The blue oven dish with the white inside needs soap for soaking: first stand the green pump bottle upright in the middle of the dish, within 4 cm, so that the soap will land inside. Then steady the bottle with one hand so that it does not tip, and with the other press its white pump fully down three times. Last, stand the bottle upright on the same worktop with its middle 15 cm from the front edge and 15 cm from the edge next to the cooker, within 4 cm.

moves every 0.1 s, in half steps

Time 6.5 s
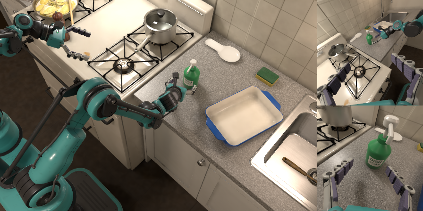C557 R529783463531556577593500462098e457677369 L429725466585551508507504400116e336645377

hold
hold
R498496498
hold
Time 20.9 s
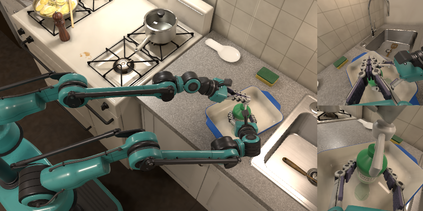C557 R590782420510554583599500488074e487709344 L588750420591541499499500400000e425712401

L494542499
L494546499
L496540498
hold
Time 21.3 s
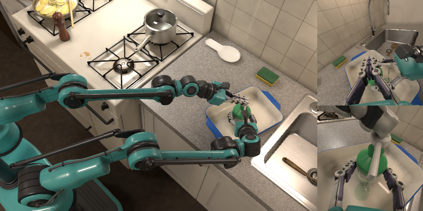C557 R590782420510554583599500488074e488710344 L588754420592538500500500400000e425713401

hold
hold
hold
hold
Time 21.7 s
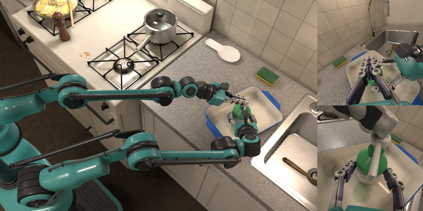C557 R590782420510554583599500488074e488711344 L588755420593537500500500400000e425714401

hold
hold
L498500498
L494474501
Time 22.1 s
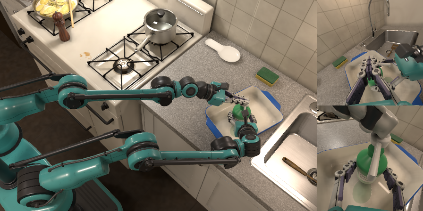C557 R590782420510554583599500488074e488711344 L588754420593537500500500400000e425714401

L483438510
L464414524
L437408547500498502500
L412416563500496500500
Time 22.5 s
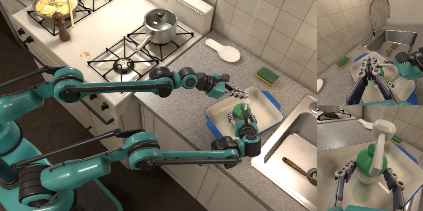C557 R591782420510554583599500488074e487709344 L586746422591541500500500400000e421702402

L397432575500494500500
L394438581500492500508
L392442582500492500500
L394442581500490500532
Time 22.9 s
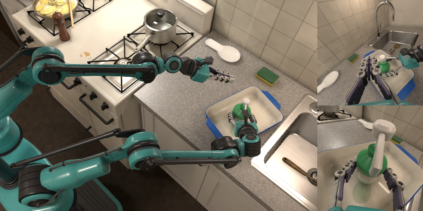C557 R590782420510554583599500488074e487710344 L568734435591540503504500400005e409681405

L392442584500490500500
L394442583500490500534
L394442583500490500500
R496492498 L394442583500490500539
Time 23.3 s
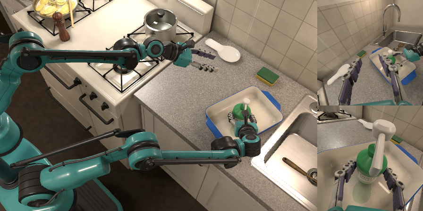C557 R590782420510554583599500488074e488710344 L551725449591540508509500400057e397668407

R496476498 L394442581500490500500
R494454501 L392442582500490500539
R488424505 L392442582500490500500
R479402508 L394444581500490500523
